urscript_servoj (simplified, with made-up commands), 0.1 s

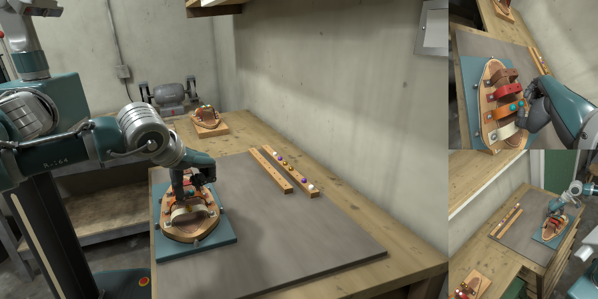R joints 109 80 -108 110 112 -57 -34, 477 -268 80, 3 0 -100, 55 83 2, 12, tips 17 27 107, 18 65 108, 6 43 74, -10 41 64, -21 39 58. Torso joints 613. Base. Camera 560 -780 415, -1 91 -41, 100 -2 -8
servoj([1.9071, 1.4004, -1.8772, 1.9112, 1.9596, -0.9906, -0.5915])
rq_move(224)
set_thumb([0.017, 0.027, 0.107])
set_index([0.018, 0.065, 0.108])
set_middle([0.006, 0.043, 0.074])
set_ring([-0.010, 0.041, 0.064])
set_little([-0.021, 0.039, 0.058])
set_torso([0.613])
set_base([0.000, 0.000, 0.0000])

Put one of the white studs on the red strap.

servoj([1.9253, 1.3904, -1.8525, 1.8990, 1.9721, -1.0266, -0.5786])
rq_move(227)
set_thumb([0.017, 0.029, 0.107])
set_middle([0.006, 0.043, 0.075])
set_ring([-0.010, 0.041, 0.066])
set_little([-0.021, 0.039, 0.059])
